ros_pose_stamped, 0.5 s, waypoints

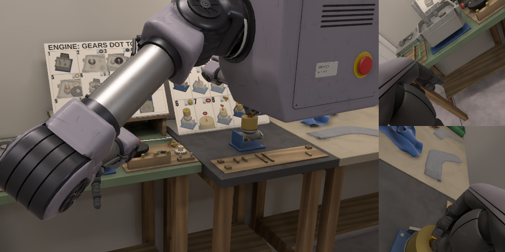R 609 -359 129, 0 -1 -100, -32 -95 0, 0, tips 14 38 124, 21 51 124, 5 55 126, -12 43 56, -28 40 51. L 292 342 118, 0 0 -100, -100 0 0, 96, tips 15 12 123, 26 -105 124, 5 -106 125, -16 -106 122, -40 -102 103. Base. Camera -613 607 597, 82 -48 -32, -50 -87 2
right_pose: {position: {x: 0.6094, y: -0.3588, z: 0.1287}, orientation: {x: 0.987, y: -0.164, z: 0.003, w: 0.003}}
right_gripper: {position: 0.0000}
right_thumb: {thumb_x: 0.0144, thumb_y: 0.0384, thumb_z: 0.1239}
right_index: {index_x: 0.0208, index_y: 0.0510, index_z: 0.1243}
right_middle: {middle_x: 0.0050, middle_y: 0.0549, middle_z: 0.1260}
right_ring: {ring_x: -0.0117, ring_y: 0.0425, ring_z: 0.0558}
right_little: {little_x: -0.0277, little_y: 0.0398, little_z: 0.0511}
left_pose: {position: {x: 0.2919, y: 0.3421, z: 0.1175}, orientation: {x: -0.707, y: 0.707, z: 0.000, w: 0.000}}
left_gripper: {position: 0.0960}
left_thumb: {thumb_x: 0.0150, thumb_y: 0.0120, thumb_z: 0.1231}
left_index: {index_x: 0.0259, index_y: -0.1054, index_z: 0.1244}
left_middle: {middle_x: 0.0050, middle_y: -0.1062, middle_z: 0.1253}
left_ring: {ring_x: -0.0161, ring_y: -0.1063, ring_z: 0.1217}
left_little: {little_x: -0.0397, little_y: -0.1020, little_z: 0.1032}
base: {forward: 0.0000, left: 0.0000, turn_left: 0.000}

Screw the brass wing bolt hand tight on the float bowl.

right_pose: {position: {x: 0.6088, y: -0.3581, z: 0.1288}, orientation: {x: 0.985, y: -0.173, z: -0.002, w: -0.003}}
right_gripper: {position: 0.0023}
right_thumb: {thumb_x: 0.0145, thumb_y: 0.0372, thumb_z: 0.1240}
right_index: {index_x: 0.0208, index_y: 0.0522, index_z: 0.1244}
right_middle: {middle_x: 0.0050, middle_y: 0.0560, middle_z: 0.1260}
right_ring: {ring_x: -0.0116, ring_y: 0.0422, ring_z: 0.0556}
right_little: {little_x: -0.0274, little_y: 0.0395, little_z: 0.0508}
left_pose: {position: {x: 0.2917, y: 0.3423, z: 0.1175}, orientation: {x: -0.707, y: 0.707, z: 0.000, w: 0.000}}
base: {forward: 0.0003, left: 0.0001, turn_left: 0.000}
